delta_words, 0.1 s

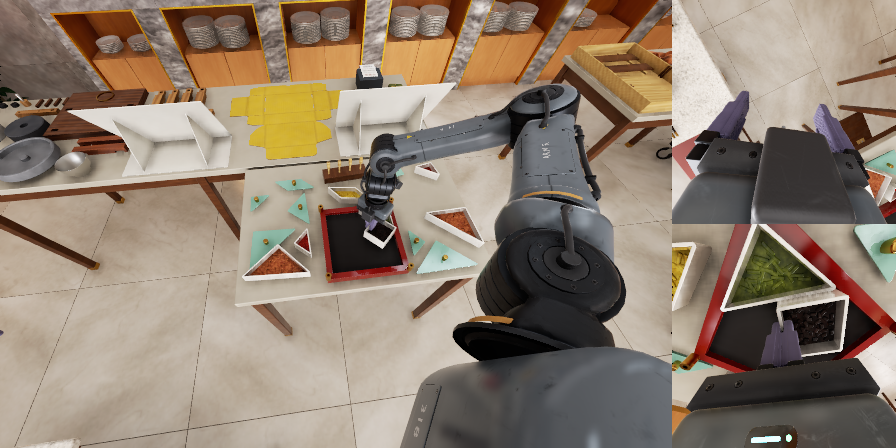R 114 704 432, 0 100 0, 79 0 -61, 3. L -647 490 29, -44 87 24, 48 0 88, 94. Base. Head -61 58. Camera 774, 0 85 52, 100 0 0

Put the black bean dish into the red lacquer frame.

R down 5 tipaway 0 close 3 L right 0 B500500500
